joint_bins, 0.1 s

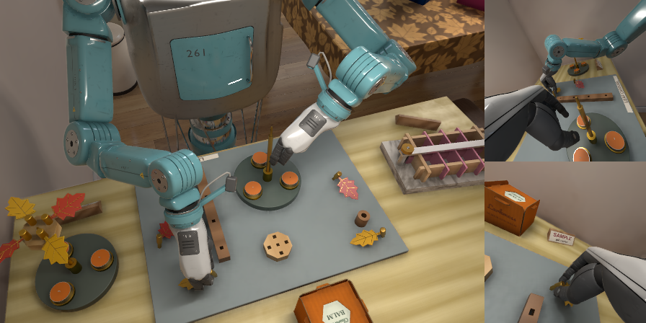R joints 53 16 -37 92 17 -90 54, 605 -134 46, -3 16 -99, 96 -26 -7, 2, tips 15 34 125, 16 58 126, 6 44 75. L joints 61 32 -41 111 79 -84 12, 447 66 149, -29 -17 -94, -56 83 2, 19, tips 15 -23 124, 15 -71 126, 7 -43 70. Torso joints 247. Base. Camera 874 -144 715, -60 17 -78, 29 96 -1

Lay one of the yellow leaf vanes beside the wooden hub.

128 128 128 128 128 128 128 0 129 131 127 129 125 127 129 128 127 128 134 128 144 109 123 160 51 128 128 128 128 128 128 128 128 128 128 128 128 128
